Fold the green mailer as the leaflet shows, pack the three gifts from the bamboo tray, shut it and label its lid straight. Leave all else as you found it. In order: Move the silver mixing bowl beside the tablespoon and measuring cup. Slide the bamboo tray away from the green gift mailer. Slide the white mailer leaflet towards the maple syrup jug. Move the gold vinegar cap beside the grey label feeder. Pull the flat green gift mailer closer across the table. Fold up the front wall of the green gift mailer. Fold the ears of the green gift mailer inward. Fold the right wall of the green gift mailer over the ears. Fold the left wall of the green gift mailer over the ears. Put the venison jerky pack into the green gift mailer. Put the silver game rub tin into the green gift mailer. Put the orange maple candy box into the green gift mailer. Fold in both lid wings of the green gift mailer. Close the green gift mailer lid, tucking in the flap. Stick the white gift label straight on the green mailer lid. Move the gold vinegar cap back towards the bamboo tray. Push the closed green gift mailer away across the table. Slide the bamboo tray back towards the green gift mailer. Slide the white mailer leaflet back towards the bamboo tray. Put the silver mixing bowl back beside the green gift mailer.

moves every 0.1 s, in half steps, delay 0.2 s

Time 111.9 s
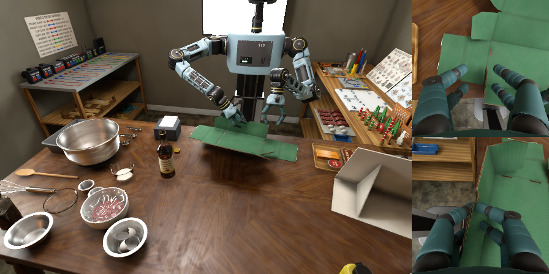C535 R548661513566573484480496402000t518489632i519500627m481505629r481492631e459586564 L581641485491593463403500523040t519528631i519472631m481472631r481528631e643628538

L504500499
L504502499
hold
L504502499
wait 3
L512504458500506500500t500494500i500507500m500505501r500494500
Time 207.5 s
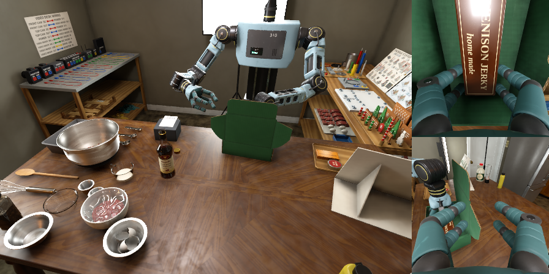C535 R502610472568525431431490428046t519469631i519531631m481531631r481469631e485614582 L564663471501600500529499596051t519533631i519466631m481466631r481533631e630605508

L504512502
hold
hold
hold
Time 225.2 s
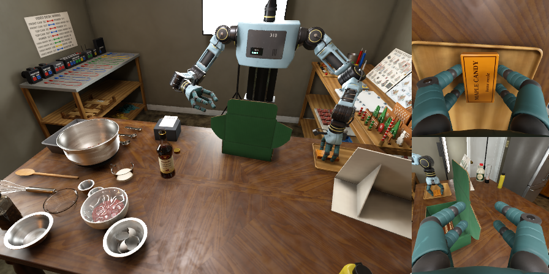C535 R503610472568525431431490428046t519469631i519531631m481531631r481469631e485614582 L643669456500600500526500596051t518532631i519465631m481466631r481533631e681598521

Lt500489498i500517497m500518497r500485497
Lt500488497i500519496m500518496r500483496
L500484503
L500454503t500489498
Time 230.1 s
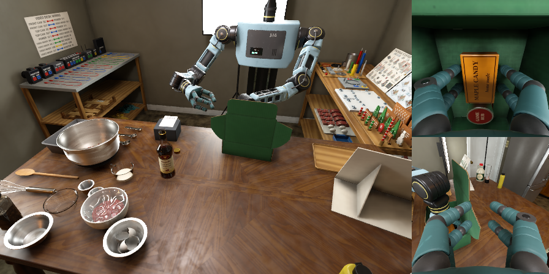C535 R502610472568525431431490428028t519478631i519523631m481521631r481478631e485614582 L544666477500600499529501596064t519540631i519460631m481460631r481539631e612602512

Rt500496501i500504501m500505501r500496501
R515494493m500506502 L501484502
R536486478i500507502r500493502 L501462502
R560482465499502498500 L503426503
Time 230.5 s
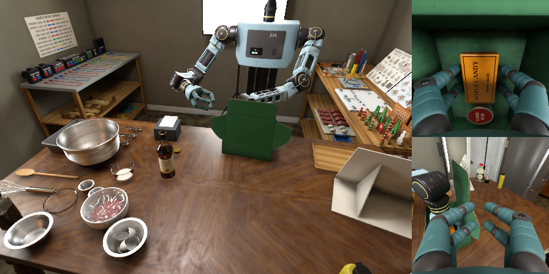C535 R502610472568525431431490428017t519482630i519516629m481515629r481484629e485614582 L544666477500600499529501596065t519540631i519459631m481460631r481540631e612602512

R572480461 L505388506e515476471
R577484464m500501500 L523366502501496504500
R575488471 L552360493502488512500
R574494477 L593378480503476519500
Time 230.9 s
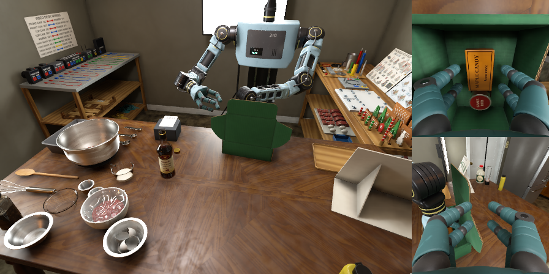C535 R510608467568524431431490428026t519479631i519520631m481520631r481480631e486615579 L544655477500600499529501596065t519540631i519459631m481460631r481540631e614601510

R574496479 L632402462502466527500
R562496484 L659424450503460534500
R543496490 L674436443502456537500
L678440441502454537500
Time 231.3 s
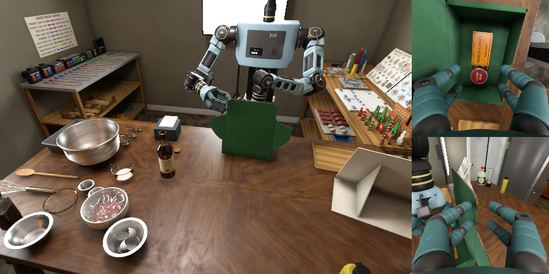C535 R521607463568524431431490429026t519479631i519521631m481521631r481479631e490616575 L557637474489599499517503598065t519540631i519459631m481460631r481540631e628601506

L678442439502454537500
L659444429491468536500
L626446410476490533500
L577452393457518526500
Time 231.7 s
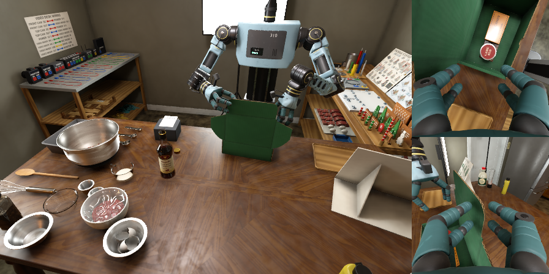C535 R525607462568524431431490429026t519479631i519521631m481521631r481479631e491616574 L583628464469595495493503600065t519540631i519459631m481460631r481540631e653605510

L530460383442540518500
L499472399442544509500
L490482432459532504500
hold
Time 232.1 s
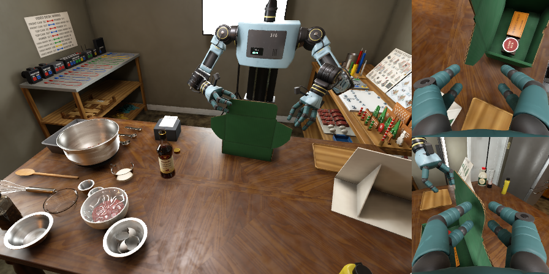C535 R525607462568524431431490429026t519479631i519521631m481521631r481479631e491616574 L595621448455587479500523597065t519540631i519459631m481460631r481540631e666603513

L497494490
L499496498494502500500
hold
hold
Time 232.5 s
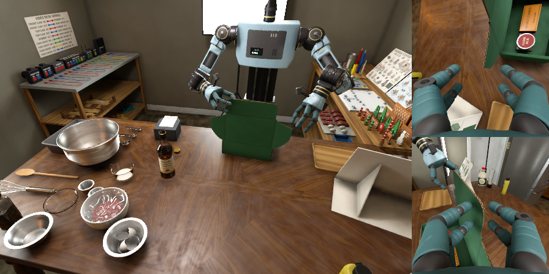C535 R525607462568524431431490429026t519479631i519521631m481521631r481479631e491616574 L594619442452583473509536593065t519540631i519459631m481460631r481540631e665602512

Rt500504500i500495500m500495500r500504500 Lt500488500i500512500m500512500r500488500
hold
Rt500504500m500495500r500505500 Lt500488500i500512500m500512500r500488500
Rt500504500i500495500m500495500r500505500 Lt500489500i500512500m500512500r500488500
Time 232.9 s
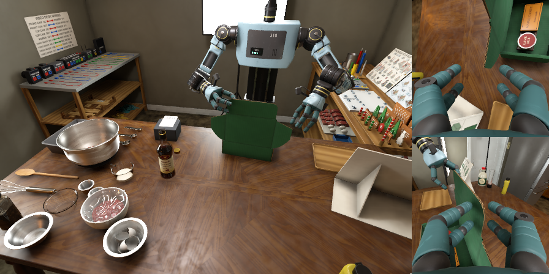C535 R525607462568524431431490429022t519481631i519519631m481519631r481481631e491616574 L593619441452583472510536593054t519535631i519464631m481464631r481536631e665602512

Rt500504500i500495500m500495500r500504500 Lt500497500i500505499m500505499r500495499
Rt500504500i500495500m500495500r500505500 Lt500497500i500504500m500504500r500496500
Rt500504500i500495500m500495500r500505500 Lt500498499i500503499m500503499r500497499
Rt500504500i500495500m500495500 Lt500494499i500508498m500508498r500492498
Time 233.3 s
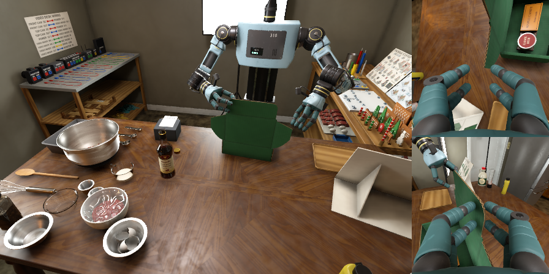C535 R525607462568524431431490429011t519486631i519513631m481513631r481486631e491616574 L593619441452583472510537593033t519524631i519475631m481476631r481524631e665602512

Rt500504500i500495500m500495500r500505500 Lt500499500i500502500m500502500r500499500
Rt500504500i500495500m500495500r500502500 Lt500497500i500506499m500505499r500495499
Rt500501500i500498499m500498499r500502499 Lt500500501i500501500m500500501r500500501
Rt500503498i500493496m500493496r500507496 Lt500496499i500506499m500506499r500494499
Rt500507496i500489494m500489494r500512494 Lt500501501i500498501m500498501r500502501
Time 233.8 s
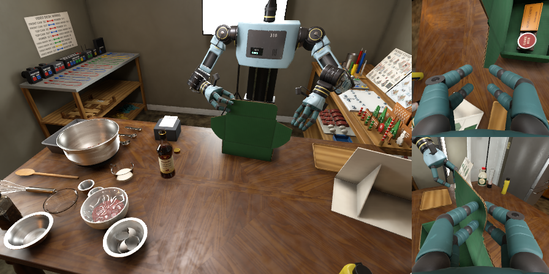C535 R525607462568524431431490429002t519490631i519508632m481508632r481490632e491616574 L593619441452583472510537593023t519521630i519481630m481481630r481520630e665602512

Rt500508496i500487494m500487494r500513494 Li500497501
R501500507484496506500i500488495 L494506505t500502501
R501504517458488515500 L482516510
R505508525434480524500 L472528513
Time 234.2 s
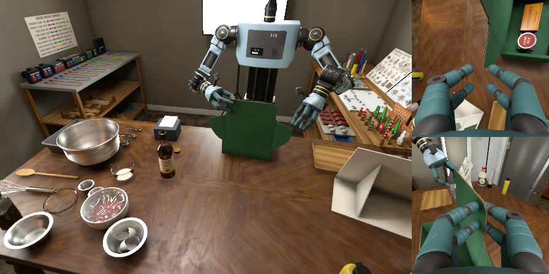C535 R525607462568524431431490428000t519491630i519507631m481507631r481491630e491616574 L593619441452583472510537593024t519521631i519481631m481481631r481520631e665602512

R507512530419474531500t500506498i500488494 L466534516
R507516530413474539500 L463538515
R505522527411474543500t500503499m500490495 L462540514
R505526525409476548500m500491495 L462540514
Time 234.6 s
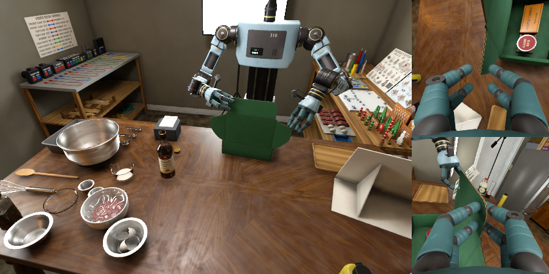C535 R526608465573510433441460430000t519494629i519509631m481505630r481490631e495619576 L590623443452583472510537593025t519521631i519479631m481479631r481521631e664603512

R504530520411478549500 L462542514
R504534517412482553500 L468534511
R503536513413486555500i500485492r500515493 L478522508
R502536512413490558500i500485492r500514494
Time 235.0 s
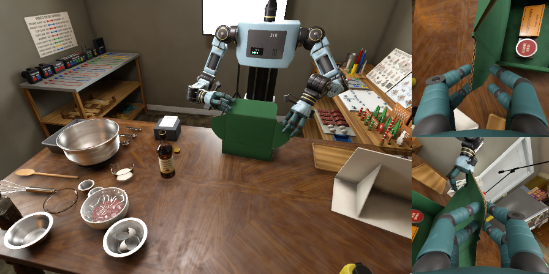C535 R527610469580498441464420453000t519494629i519509631m481505630r481490631e499621576 L584629445452583472510537593025t519521631i519479631m481479631r481521631e661606513

R501536507414494559500i500485493m500489495r500512495
R500536503412498553500i500487494
R499538498407500547500i500487494
R499532498419500534500i500486494
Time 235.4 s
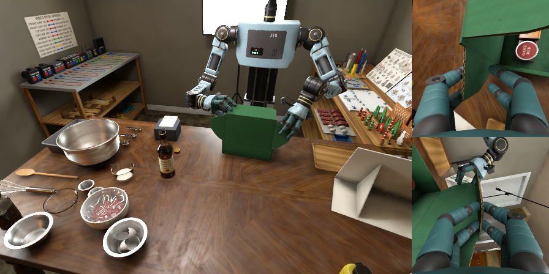C535 R528616471584496446495400500000t519493629i519508630m481506630r481492630e503622574 L582631445452583472510537593025t519521631i519479631m481479631r481521631e659607514

R499522498446502522500i500486493
hold
hold
R500504503495500504500
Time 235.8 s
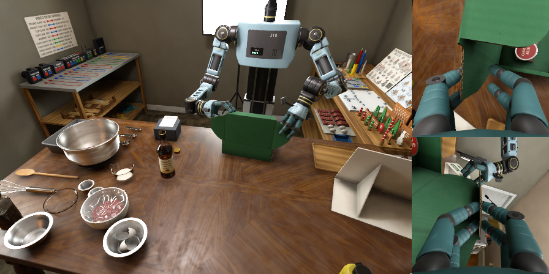C535 R527620470585490449509406532000t519493629i519508630m481506630r481492631e505622571 L582632445452583472510537593025t519521631i519479631m481479631r481521631e659607514

Ri500487494
hold
R500502500500500500500
hold
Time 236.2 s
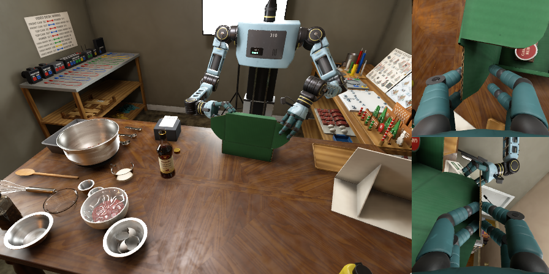C535 R527620470585490449511407536000t519493630i519507630m481506630r481492631e506622571 L582631446452583472510537593025t519521631i519479631m481479631r481521631e659607514

hold
hold
hold
L498500501
L497500503
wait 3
